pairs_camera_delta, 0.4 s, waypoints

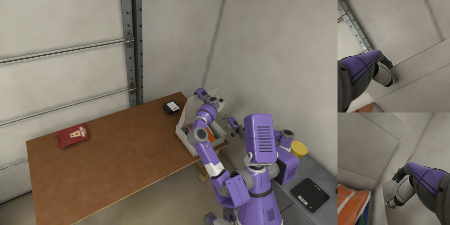R 459 88 1656, -37 17 91, -12 -98 13, 64, tips 15 7 124, 21 86 125, 4 86 125, -12 86 122. L 225 -127 1506, -22 17 96, 37 92 -8, 0, tips 16 -37 124, 21 -52 125, 4 -50 125, -12 -51 121. Base. Camera 1390, 8 -71 -70

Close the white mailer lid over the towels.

R: position x=+0 y=+0 z=+0 grip=-1 thumb thumb_x=+0 thumb_y=+0 thumb_z=+0 index index_x=+1 index_y=+0 index_z=+0 middle middle_x=+0 middle_y=+0 middle_z=+0 ring ring_x=+0 ring_y=+0 ring_z=+0 | L: position x=+7 y=+12 z=-5 rotation rx=+8.8 ry=-3.3 rz=+4.4 thumb thumb_x=+1 thumb_y=-13 thumb_z=-5 index index_x=-1 index_y=+6 index_z=-3 middle middle_x=+0 middle_y=+6 middle_z=-3 ring ring_x=+1 ring_y=+3 ring_z=-1 | base forward=+0 left=+0 turn_left=+0.0
